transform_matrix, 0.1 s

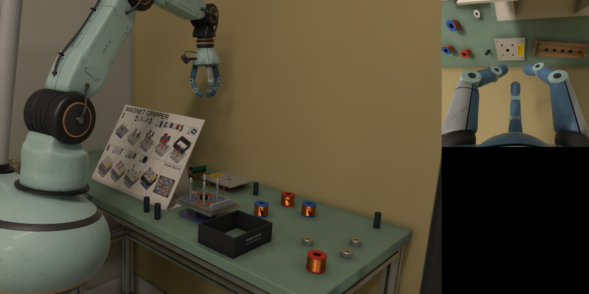R 542 91 338, 6 -5 -100, 54 84 -1, 30, tips 0 -23 147, 20 12 147, -20 12 147. Base. Camera -495 -933 472, 72 66 -22, 68 -73 5
matrix: -0.838 0.543 0.058 0.542 0.541 0.840 -0.050 0.091 -0.076 -0.010 -0.997 0.338; gripper: 0.030; thumb: 0.000 -0.023 0.147; index: 0.020 0.012 0.147; middle: -0.020 0.012 0.147
base: 0.000 0.000 0.000

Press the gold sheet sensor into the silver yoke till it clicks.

matrix: -0.862 0.506 0.040 0.555 0.505 0.863 -0.023 0.138 -0.046 0.001 -0.999 0.323; index: 0.020 0.011 0.147; middle: -0.020 0.011 0.147
